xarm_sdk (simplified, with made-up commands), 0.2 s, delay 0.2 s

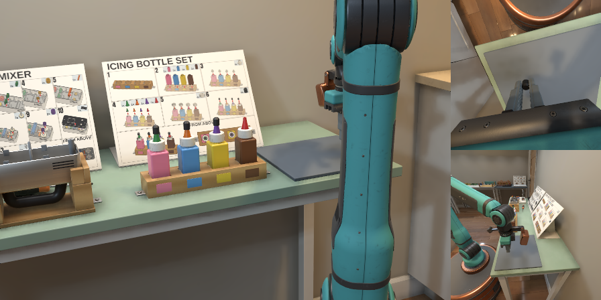R 339 -349 73, -1 -1 -100, 39 92 -1, 14. Camera -494 848 506, 70 -64 -31, -68 -73 -4
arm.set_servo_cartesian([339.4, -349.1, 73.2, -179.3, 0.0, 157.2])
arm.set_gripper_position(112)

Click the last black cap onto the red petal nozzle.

arm.set_servo_cartesian([394.8, -232.6, 149.0, -179.7, 0.0, 157.2])
arm.set_gripper_position(0)
